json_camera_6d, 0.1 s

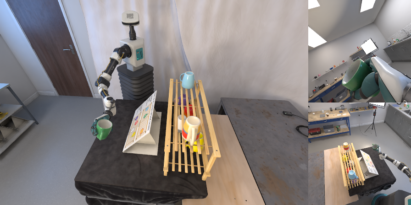R -293 163 824, 49 62 -61, -77 -1 -63, 75, tips 15 3 125, 21 101 126, 3 86 126, -13 89 121, -28 91 109. Base. Camera 856, -2 -78 -63
{"arm": {"position": [-0.293, 0.163, 0.824], "rotation": [0.398, -0.787, -0.472, -0.774, -0.012, -0.633], "gripper": 0.075, "thumb": [0.015, 0.003, 0.125], "index": [0.021, 0.101, 0.126], "middle": [0.003, 0.086, 0.126], "ring": [-0.013, 0.089, 0.121], "little": [-0.028, 0.091, 0.109]}, "base": [0.000, 0.000, 0.000]}

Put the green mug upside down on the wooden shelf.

{"arm": {"position": [-0.263, 0.124, 0.806], "rotation": [0.512, -0.786, -0.347, -0.702, -0.150, -0.696], "gripper": 0.060, "thumb": [0.018, 0.036, 0.123], "index": [0.020, 0.085, 0.128], "middle": [0.004, 0.073, 0.123], "ring": [-0.013, 0.090, 0.121], "little": [-0.028, 0.092, 0.109]}, "base": [0.000, 0.000, 0.000]}
